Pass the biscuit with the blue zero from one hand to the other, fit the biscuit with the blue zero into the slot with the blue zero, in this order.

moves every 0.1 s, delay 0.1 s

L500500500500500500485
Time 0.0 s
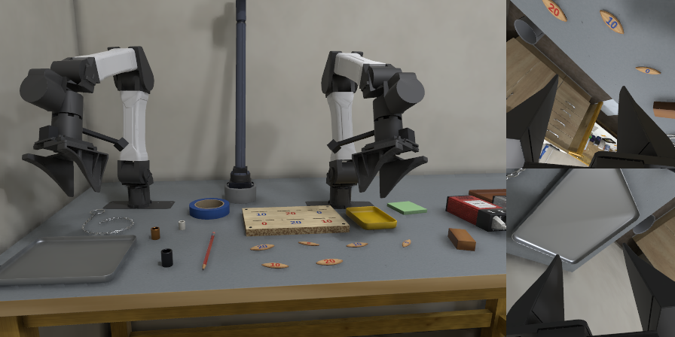C512 R415551420509593464588475459075 L567552425500590456574530561075

L507507501501498497500
L518517503504495492500
L526527504506492488500
L531532505507491486500
L532533505506491486500
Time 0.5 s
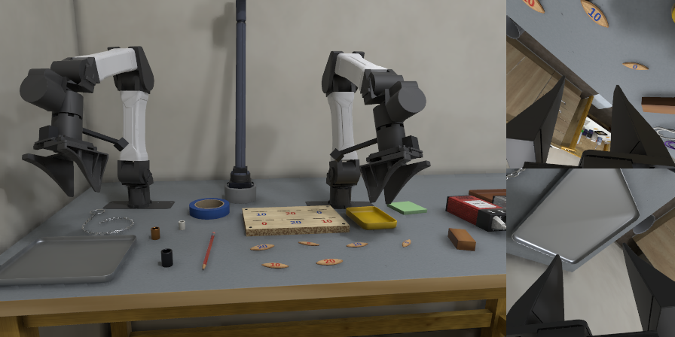C512 R415551420509593464588475459075 L572557426510591460572521566060

L532532505506491486500
L530530505506491487500
L528527504506492488500
L521520503504493491500
L512512502
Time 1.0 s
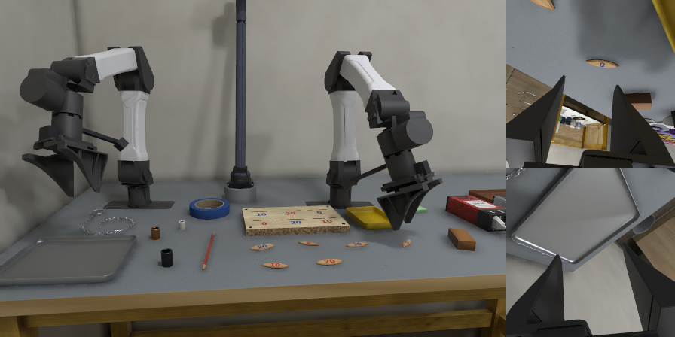C512 R415551420509593464588475459075 L587572429536590473564497577060

hold
hold
L506512501499496497500
L508519501497493495500
L508521503497493496500
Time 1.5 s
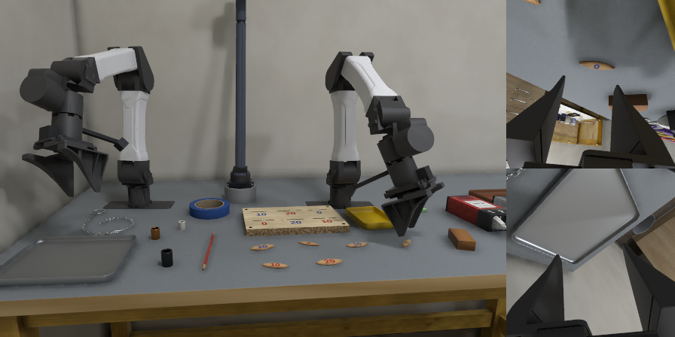C512 R415551420509593464588475459075 L588574429539588474562495578060

L506517502498495497500
L503514501
L503512502
L501510504501498500500
L500510505502499500500
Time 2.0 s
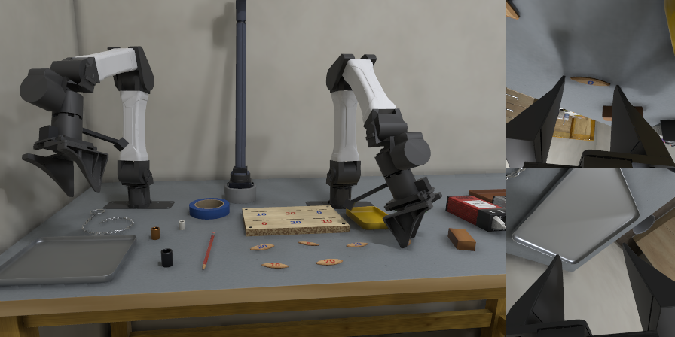C512 R415551420509593464588475460075 L590580429544586474557496582060

L500510506
hold
hold
L501510506503499500484
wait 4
L501510507503499500497
hold
hold
R513499500500496497460 L500496504502499500500
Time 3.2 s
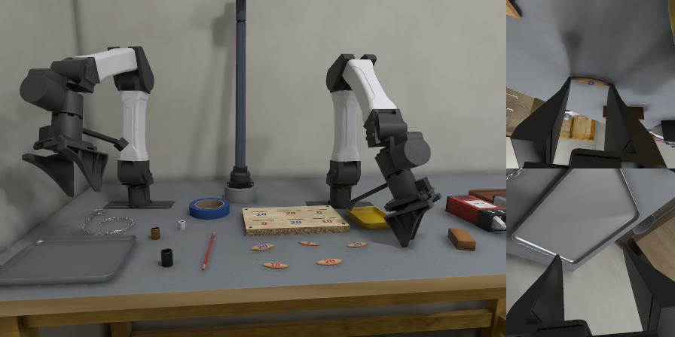C512 R415551420509593464588475459075 L590580429543586474557496582046

R526499500500493495460 L498483501500501500500
R536500501500490493460 L493473498497505500500
R539501502500490492500 L487468494493511499500
R541501502501490492500 L479469492490516500500
R542502501501490491500 L474472494490519501500
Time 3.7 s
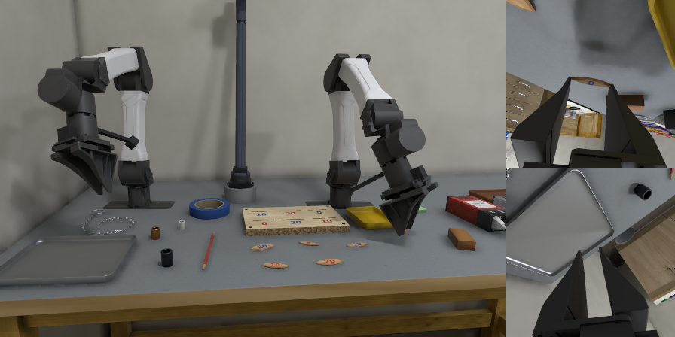C512 R428551420522591466590468472022 L586573429541585468564498577046

R542502500501489491500 L472479498491520501500
R543502499500489491500 L471485502493520501500
R543502500501489491500 L471490503494520501500
R542502499500489491500 L471492502493520501500
R542501498500489491500 L471494501492520501500
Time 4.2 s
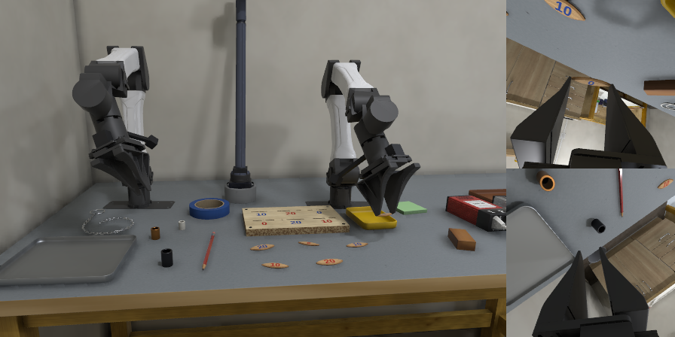C512 R448551422540588473589456488022 L574563427527579445585508552046

R543500497500489491500 L471495500491520501500
R545499497500489491500 L471495500491521501500
R545498496499489490500 L472496501491520501500
R545497496499489490500 L471496501491520501500
R544497495499489490500 L470497501492520501500
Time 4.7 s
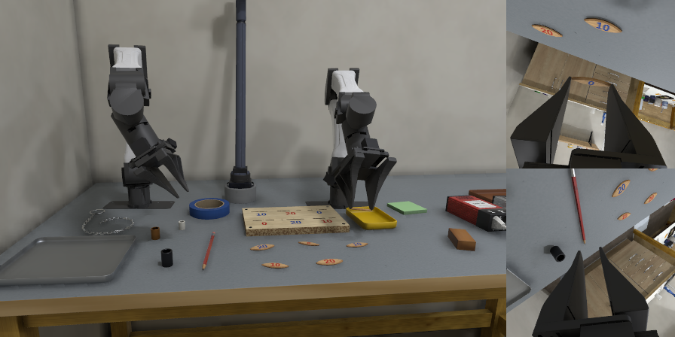C512 R467552423556581484583444504022 L561561427506570429597514521046

R544497496499489490500 L470496501492521501500
R545498496499489490500 L470496501491521501500
R545498497500489491500 L470495501491520501500
R545498496500489491500 L470495502491520500500
R544499496500488490500 L470494502491521500500
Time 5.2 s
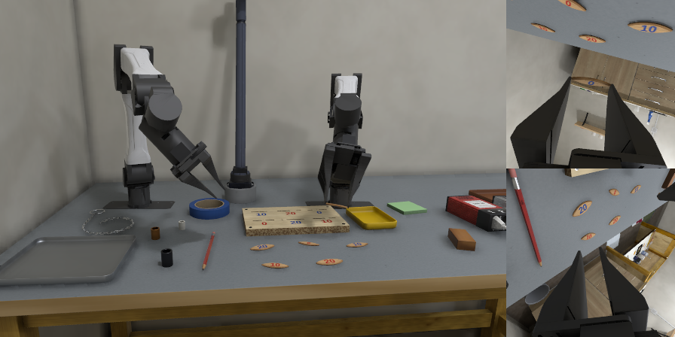C512 R487551423568573496572434518022 L547559427481560423598515488046

R543500496500489490500 L470494502491521501500
R539499497500490492500 L470494502492520501500
R535498498499491493500 L469495502491520501500
R532498498499492493500 L470497502491521501500
R531499499500492493500 L471500502492521500500
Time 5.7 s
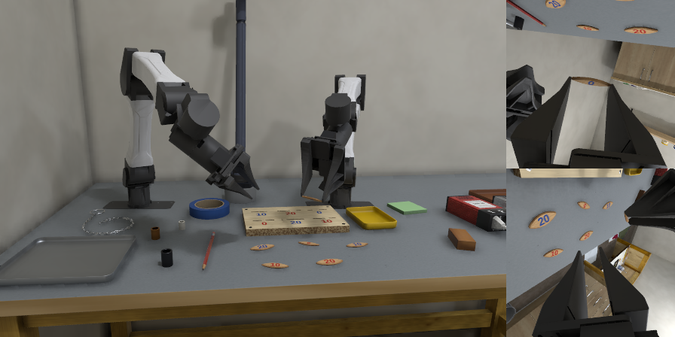C512 R504551423576564508560425529022 L533555428456549425589512455046

R530499499500492493500 L471502503493521500500
R527499499500493494500 L472503503493519500500
R518499499 L481504503495513500500
L490503502
R506500499499499498500 L496502502
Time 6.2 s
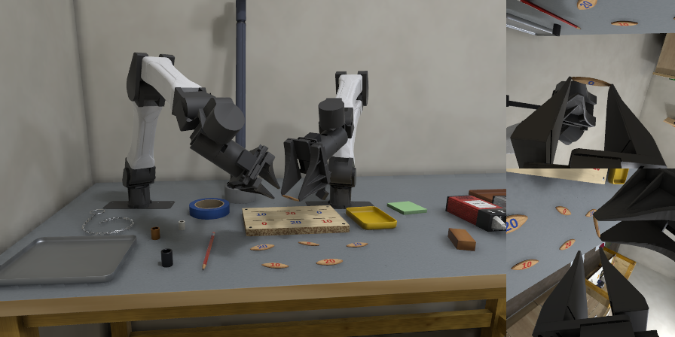C512 R514551423579559515552421533022 L523555428437542435574506433046

R505500498
hold
R505501500
R511505503501499499500
R516511506503500499500
R517514508
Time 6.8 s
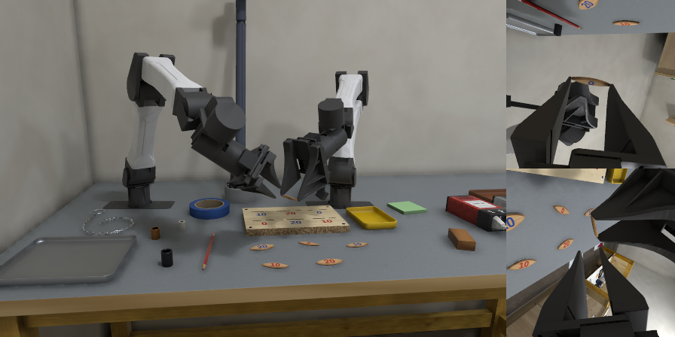C512 R515551424580558515551421534022 L522555428437542435574506433046

R514514508502500500500
R510515507
R508515506
hold
R502511502
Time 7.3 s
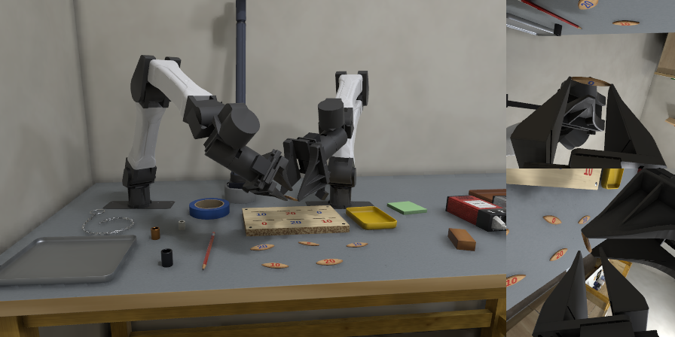C512 R521553427581557516550420533022 L522555428437542435574506433046

R501511501
hold
hold
R501512500502502502500
R500513500
R500513500
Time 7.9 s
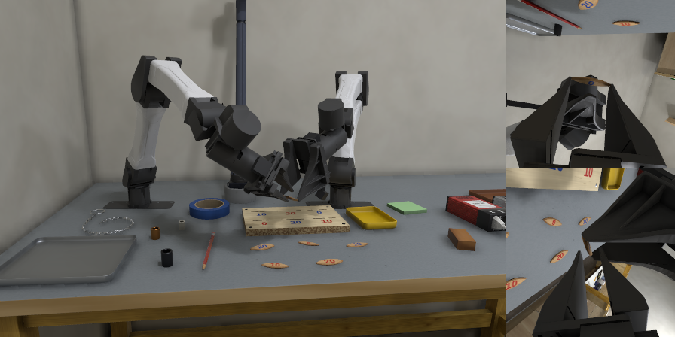C512 R521554427581557516550420532022 L522555428437542435574506432046

R500512500502501502500
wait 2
R501509500
hold
R500509499501501502478
hold
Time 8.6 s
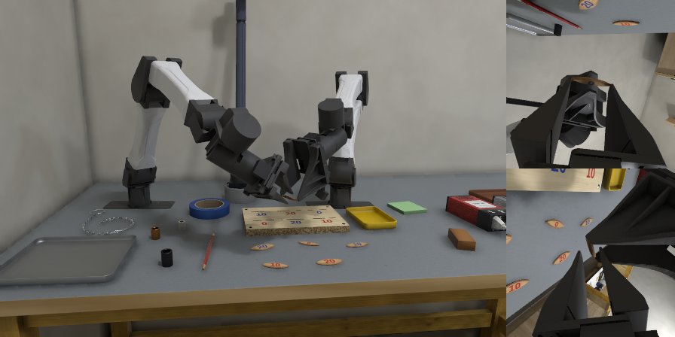C512 R521555427581557516551420531022 L522555428437542435574506432046

hold
hold
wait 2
L498501501499502500519
hold
hold
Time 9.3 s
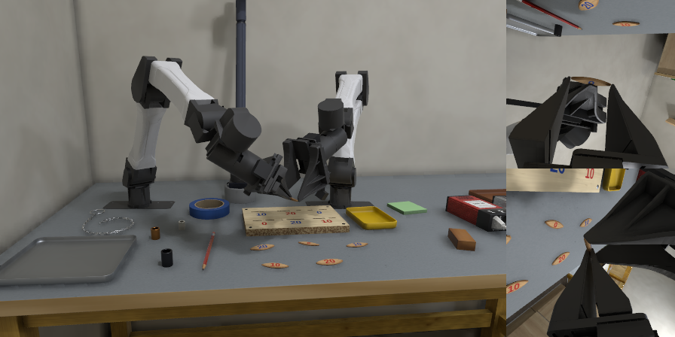C512 R521555427581557517550419531002 L522555428437542435573506432060

hold
L505498507
L517492517
R502511504498498503500 L528487518501499500500
R508512514493493505500 L536488507503494498500
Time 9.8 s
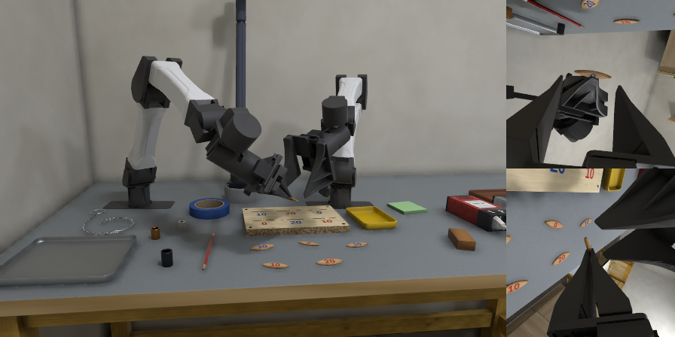C512 R521555427581557516550419531002 L526553431436541435573505432065

R513512523490489506500 L539492491505489497500
R516510528488487506500 L542491477505485497500
R516509527487486505500 L545490468505484497500
R516508526486486505500 L546491465505484496500
R516508525486486506500 L547492464506483496500
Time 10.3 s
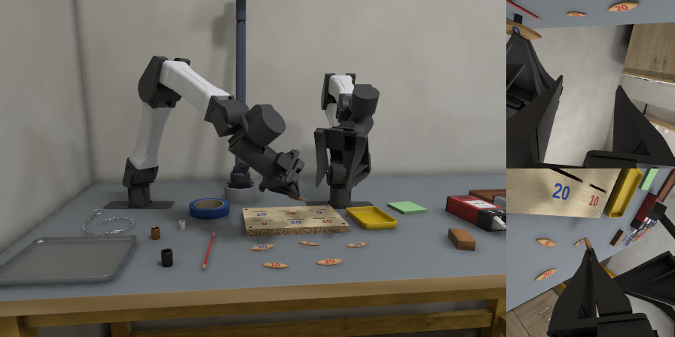C512 R527558439573565520546431555002 L547549423455549426587506451065

R516508526486486506500 L547492465506482496500
R515509526487486506500 L540493472505485496500
R514508527487486506500 L523496485
R514507527487486506500
R513507527486486506500
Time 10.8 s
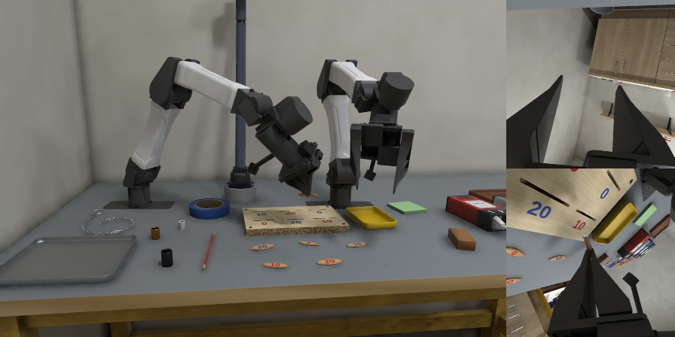C512 R534560452564574520535449579002 L563547412473556422595505471065

R513509525486485506500 L504500499
R512511522487485506500
R511512520487486506500
R509513518486486506500
R508515516486486506500
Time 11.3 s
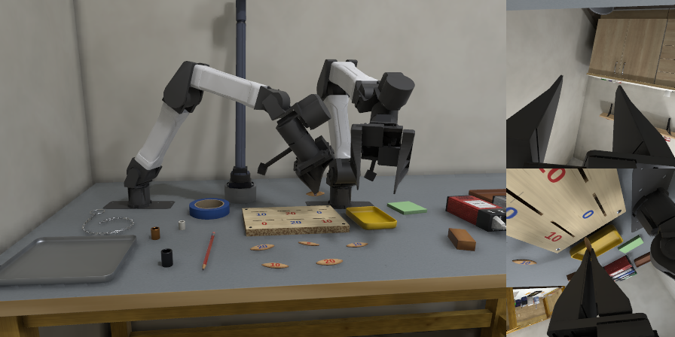C512 R540562463555582516517471594002 L563547412473556422596505471065

R507516514486485506500
R505517512486486506500
R505517511486485506500
R504515508489488506500
R502510504
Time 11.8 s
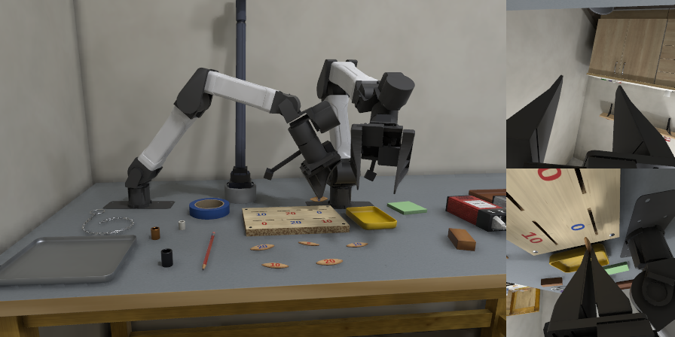C512 R543568470546588508495494600002 L563547412473556422596505471065

hold
hold
R497506504502501501500
R496508507504502500500
R495514508
R496514505502500501500
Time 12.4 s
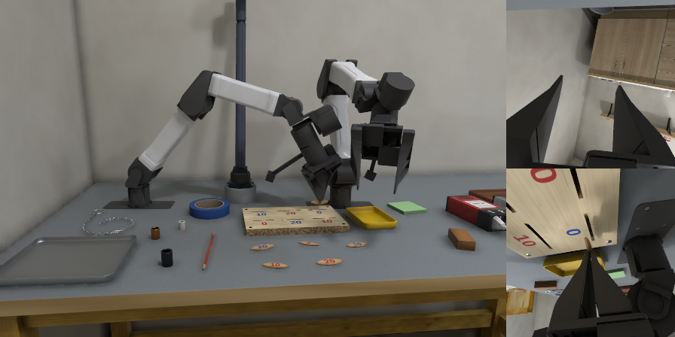C512 R543571471545589508494494600002 L563547412473556422596505471065

R499512502502500500500
R499515504502500501500
R492522506502500505500
R486527504503500508500
R485528505503501509500
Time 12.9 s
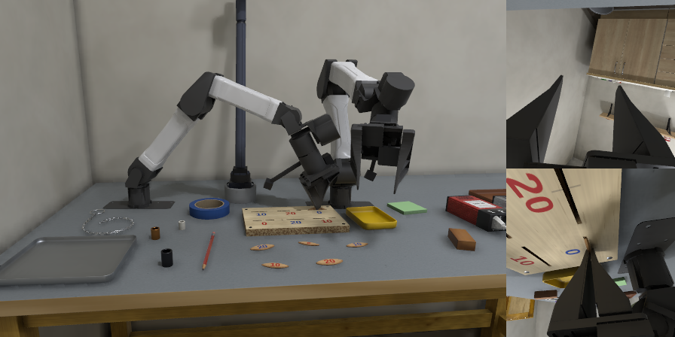C512 R542576471544590509494493600002 L563547412473556422596505471065

hold
R485528505
hold
R486526505503500508500
R490516503502500505500
R495507503501500503519
R496505503500500502500
R496505499
hold
R497504498
R497495497499500501500
R496484496499500500500
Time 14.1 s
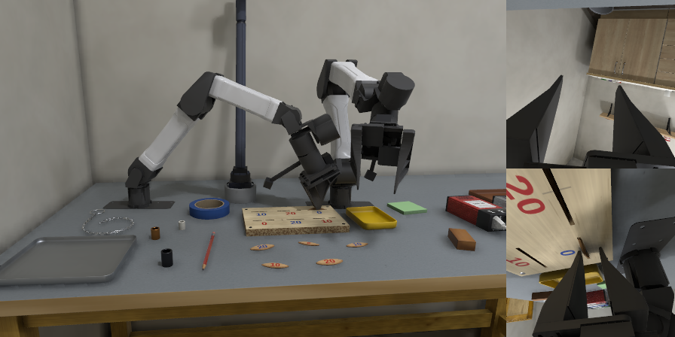C512 R542576472543590510494492600021 L563547412473556422596505471065

R490472496
R485461495
R480453494
R478453494
R482469497
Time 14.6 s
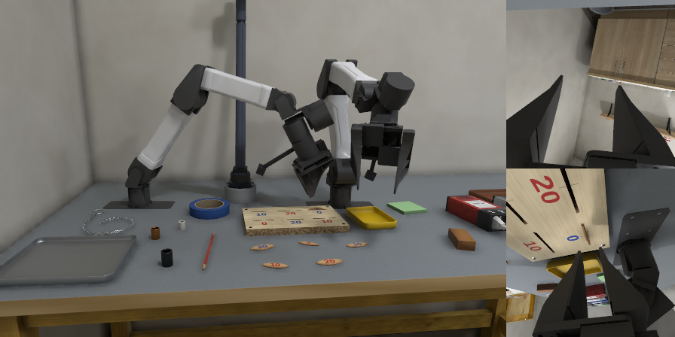C512 R536564471543590509494492600021 L563547412473556422596505471065

R488487499
hold
hold
hold
hold
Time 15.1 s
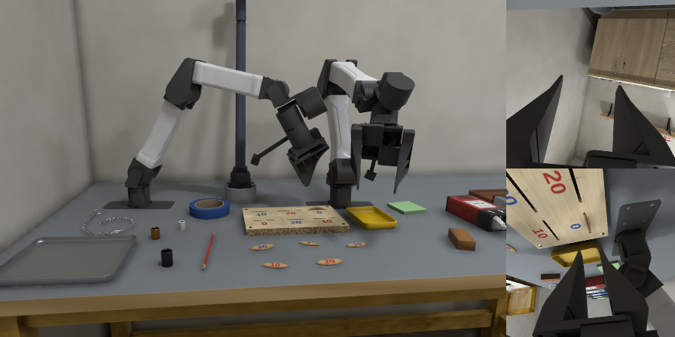C512 R533559471544589509494493600021 L563547412473556422596505471065

hold
hold
hold
hold
hold
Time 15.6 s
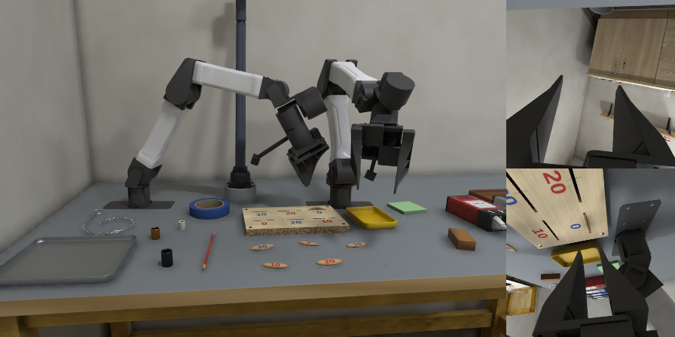C512 R533559471544589509495493600021 L563547412473556422596505471065

done
